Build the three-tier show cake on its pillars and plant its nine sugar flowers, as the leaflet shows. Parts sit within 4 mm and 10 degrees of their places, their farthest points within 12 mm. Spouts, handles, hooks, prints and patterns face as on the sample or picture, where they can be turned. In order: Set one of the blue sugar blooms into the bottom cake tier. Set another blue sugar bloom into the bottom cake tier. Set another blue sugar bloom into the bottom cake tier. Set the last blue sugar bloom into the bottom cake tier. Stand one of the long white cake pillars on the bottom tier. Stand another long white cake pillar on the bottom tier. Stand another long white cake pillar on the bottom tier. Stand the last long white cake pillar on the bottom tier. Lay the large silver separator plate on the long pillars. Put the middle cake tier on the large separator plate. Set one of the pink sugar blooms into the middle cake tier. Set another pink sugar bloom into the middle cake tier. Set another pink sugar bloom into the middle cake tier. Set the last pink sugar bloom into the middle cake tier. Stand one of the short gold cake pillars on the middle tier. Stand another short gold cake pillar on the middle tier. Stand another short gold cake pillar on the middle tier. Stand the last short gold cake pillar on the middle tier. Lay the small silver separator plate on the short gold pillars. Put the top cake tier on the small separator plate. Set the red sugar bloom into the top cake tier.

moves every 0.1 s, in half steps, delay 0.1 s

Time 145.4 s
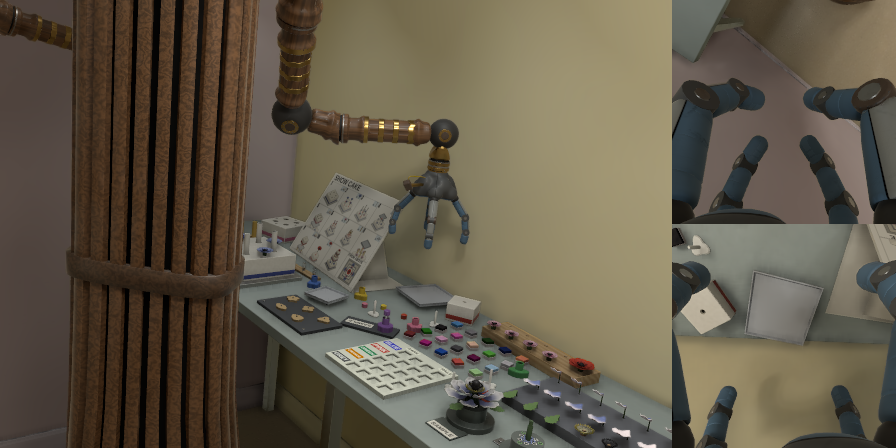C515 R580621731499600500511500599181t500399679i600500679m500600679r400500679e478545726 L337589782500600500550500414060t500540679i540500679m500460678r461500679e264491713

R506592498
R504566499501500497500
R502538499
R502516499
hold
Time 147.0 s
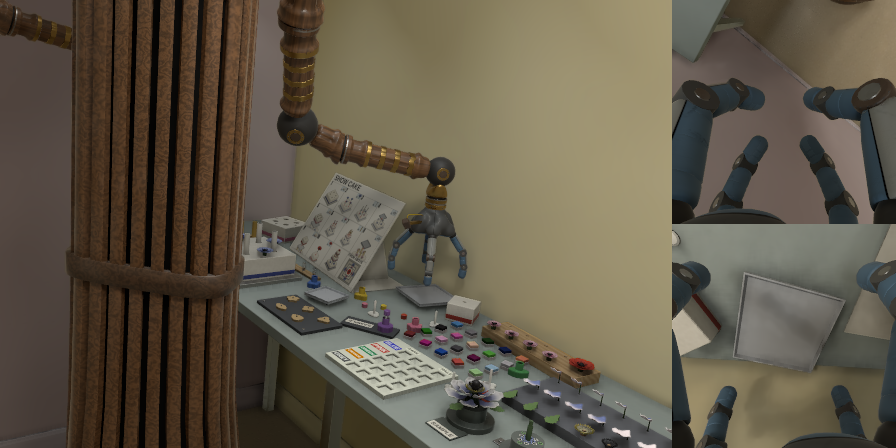C515 R583646732500600500509500600181t500399679i600500679m500600679r400500679e483551718 L336589782500600500550500414060t500540679i540500679m500460678r461500679e264491713

R519566513e540500500
R510560505e530502495
R504544501
R502530499t500503500i498500500m500498500r502501500
R501518497t500505500i495500500m500496500r504501500
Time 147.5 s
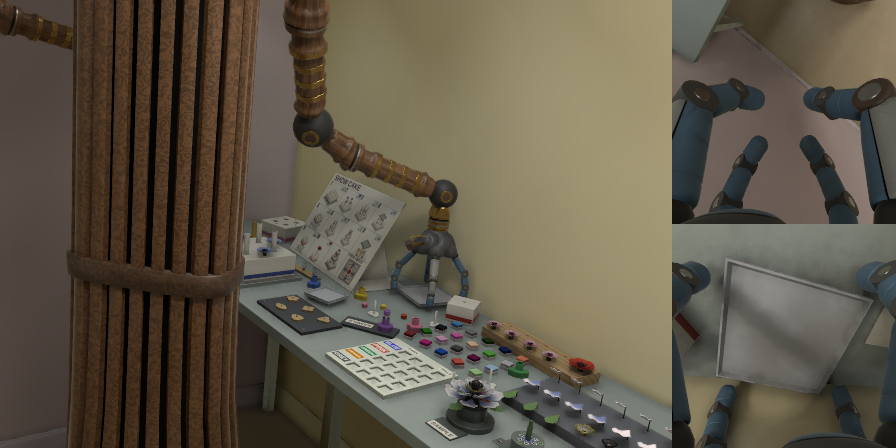C515 R587662735500600500508500600181t500399679i600500679m500600679r401499679e493550718 L337589783500600500550500414060t500540679i540500679m500460678r461500679e264491713

hold
R501502497t500503500i496500500m500496500r504500500
Rt500502500i496500500m500497500r504500500
Ri495500500m500496500
Rt500502500r504500500
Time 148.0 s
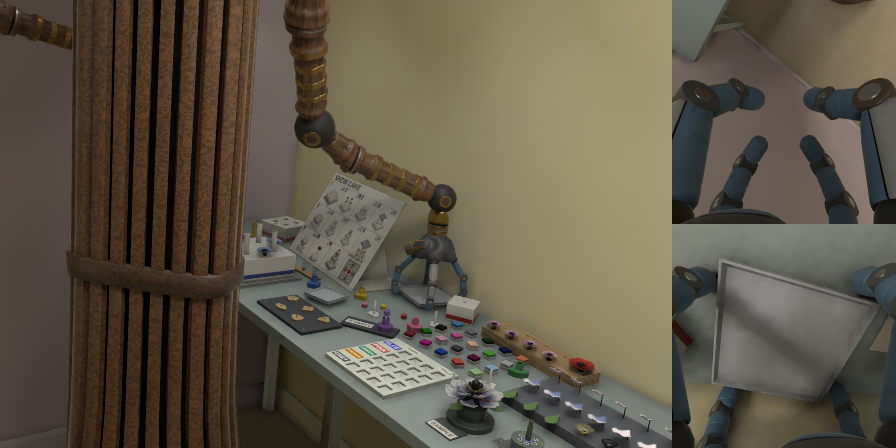C515 R587664736500600500508500600169t500405679i593500679m500594679r407500679e494551717 L337589783500600500550500414060t500540679i540500679m500460678r461500679e264491713

Rt500503500i495500500m500496500r504500500
Rt500503500i495500500m500496500r504500500
Rt500503500r504500500
Rt500503500i500501500m500496500r499500500
Rt500503500m500496500
Rt500504500m500496500
Rt500502500i494500501m500496501r506500501
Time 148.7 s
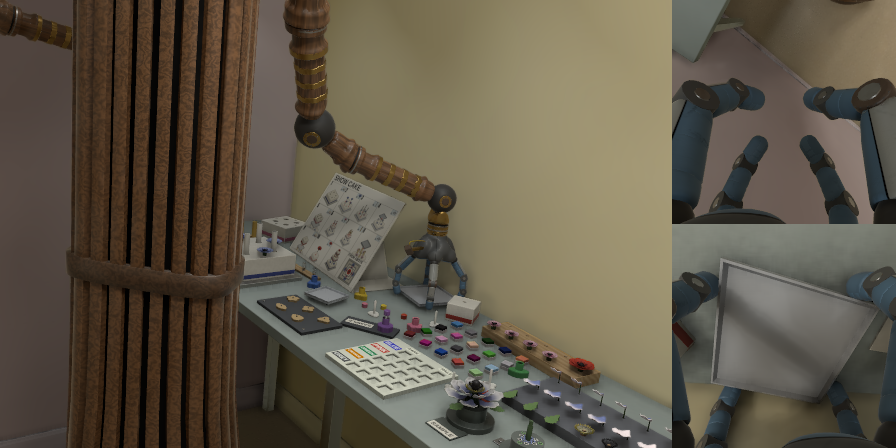C515 R587664735500600500508500600159t500410679i589500679m500589679r409500679e494551717 L337589783500600500550500414060t500540679i540500679m500460678r461500679e264491713

Rt500508501i484500501m500487501r516500501
Rt500514501i476500501m500478501r524500501
Rt500515500i477500500m500478500r522500500
R501492496m500483500
R499480496t500512500
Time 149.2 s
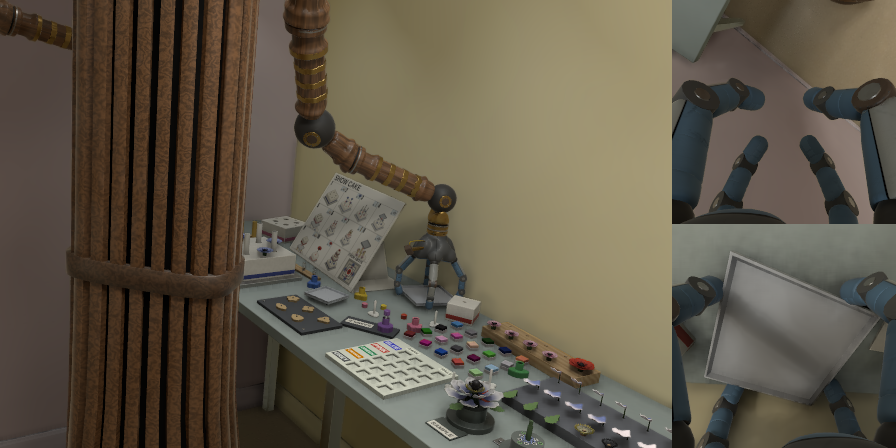C515 R587664735500600500508500600147t500415680i582500680m500582680r416500680e494551717 L337589782500600500550500414060t500540679i540500679m500460679r461500679e264491713

R499462496i481499500
R496444493e476494512
R491428490e469492514
R486416488e464494514
R485410486e466494513
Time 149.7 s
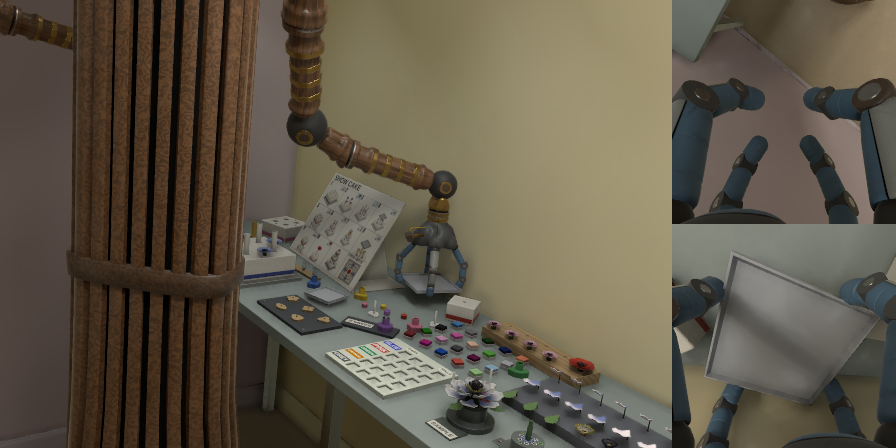C515 R586652734500600500508500600146t500415679i582501680m500582680r416500680e487550719 L337589782500600500550500414060t500540679i540500679m500460678r461500679e264491713

R487412487e471492514
R490428489e481490512
R493452492i482498499
R498474492
R501490496
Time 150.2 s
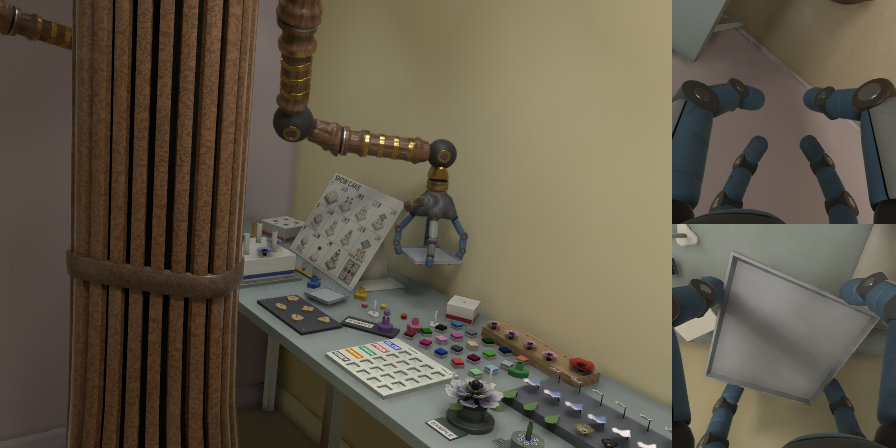C515 R582631732501600500508500600146t500415679i582500680m500582680r416500680e479549721 L337589782500600500550500414060t500540679i540500679m500460679r461500679e264491713

hold
hold
hold
B497500500
B487499500
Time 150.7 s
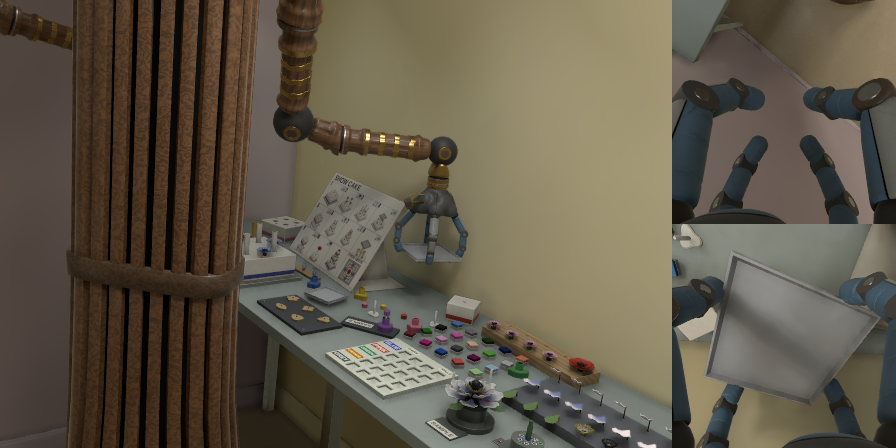C515 R582630731500600500508500600146t500415679i582500679m500582680r416500680e479549721 L337589783500600500550500414060t500540679i540500679m500460678r461500679e264491713

B473497500
B459496500
B449495500
B443494500
Ri482498500r519499500 B441494500
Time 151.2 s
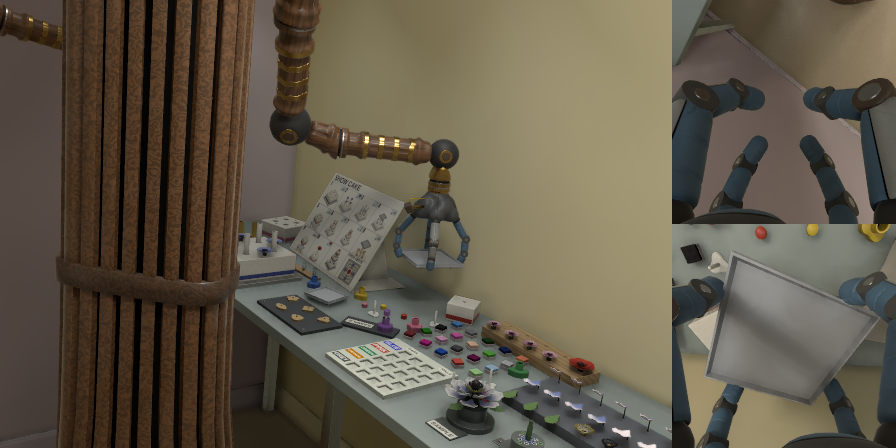C515 R581630715500600500508500600146t500415679i582500679m500582680r416500680e478549704 L335589766500600499550500414060t500540679i540500679m500460679r461500679e262490695

B443495500
R501502508 B449495500
B458496500
B470497500
B483499500
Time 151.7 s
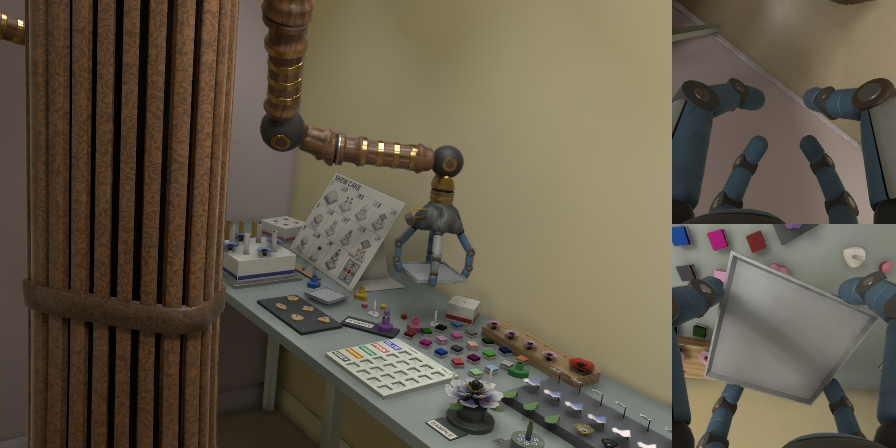C515 R578630684500600500508500600146t500415679i582499679m500581680r416499680e476549675 L333589735500600500550500414060t500540679i540500679m500460679r461500679e261491667

hold
hold
hold
hold
hold
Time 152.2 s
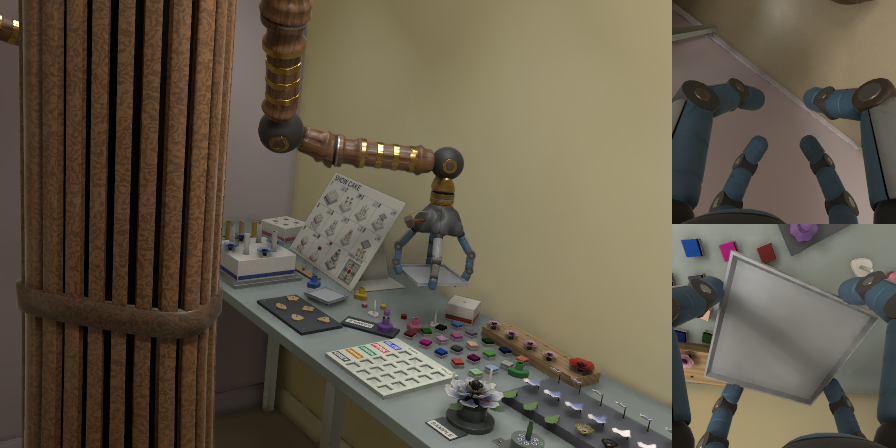C515 R578631681500600500508500600146t500415679i582499679m500581680r416499680e475549670 L333590733500600500550500414060t500540679i540500679m500460679r461500679e260491662

hold
hold
hold
hold
hold
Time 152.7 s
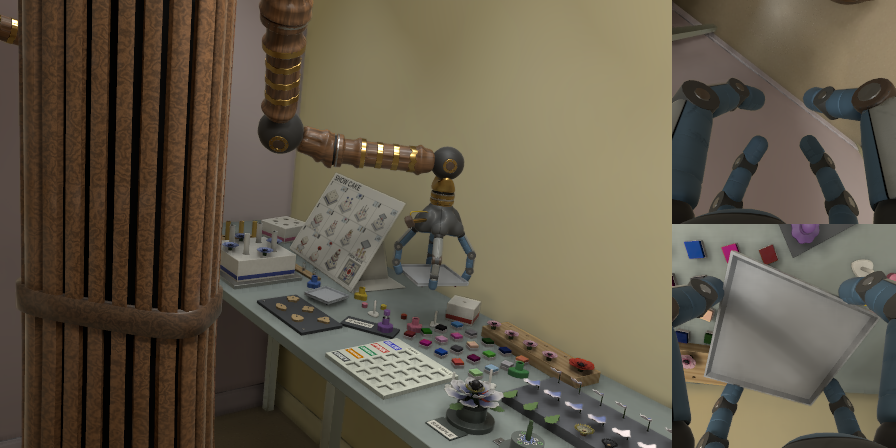C515 R578630680500600500508500600146t500415679i582499679m500581680r416499680e475549670 L333589731500600500550500414060t500540679i540500679m500460678r461500679e260491662

R485496500
R465492503500498500500
R436488510500496500500
R413486515500496500500i482499500m501484500r519498500e418488499
R401484519500496500500e408480502
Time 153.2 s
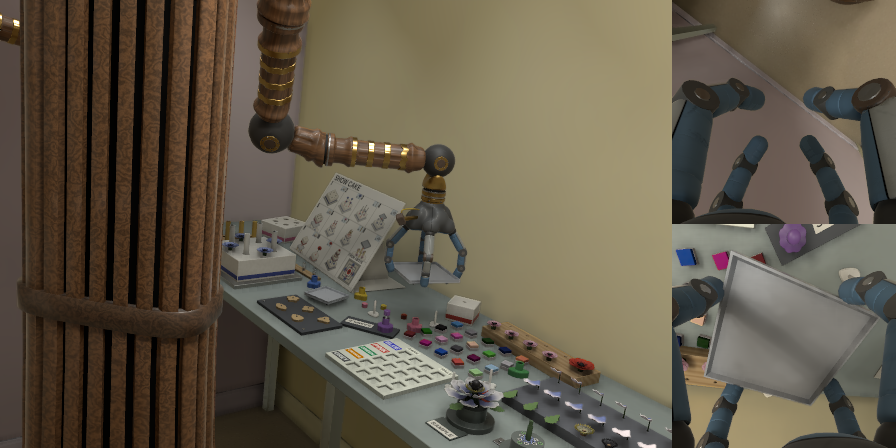C515 R570629682500600500507500600146t500415679i582499679m500581680r416499680e467549669 L333589732500600500550500414060t500540679i540500679m500460679r461500679e260491662

R397484520499494503500e408476500
R399484524499494503500e411472497
R399484526499494503500e412468495
R400486528499492503500e414466494
R401486532499492503500
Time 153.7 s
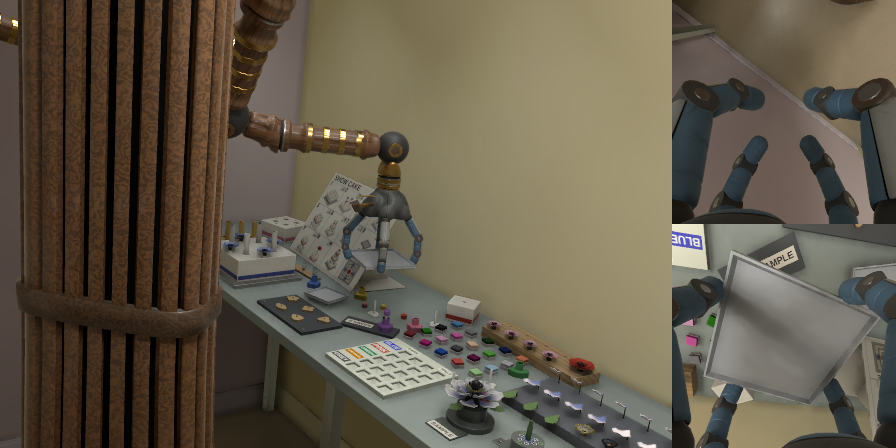C515 R542625689501600500502500600146t500415679i582499679m500581680r416498680e441542667 L333589732500600500550500414060t500540679i540500679m500460679r461500679e260491662

R403486538499494503500
R404486541499494503500
R408486546501492502500
R411486550500492500500e440458490
R412488553498492501500
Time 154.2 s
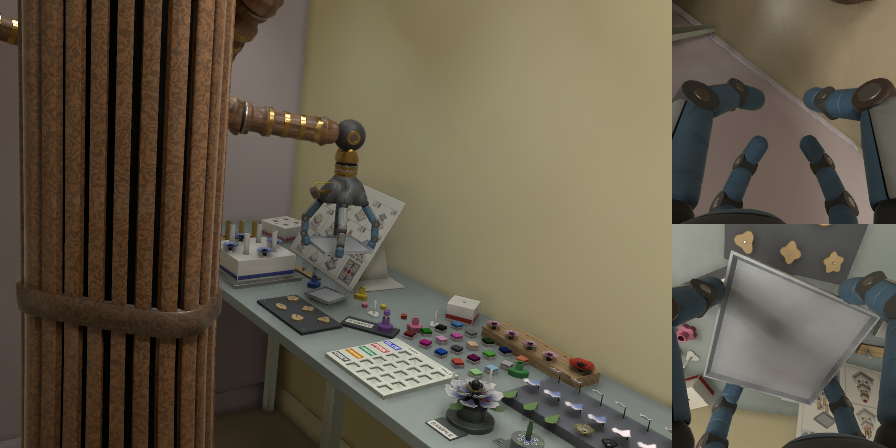C515 R515621700500600500495500600146t500415679i582499679m500581680r416498680e419532663 L333589732500600500550500414060t500540679i540500679m500460679r461500679e260491662

R414488559499492503500
R418488564501492502500
R423488567501494502500
R423490569501494502500e475468506
R428490571502492499500e480470511
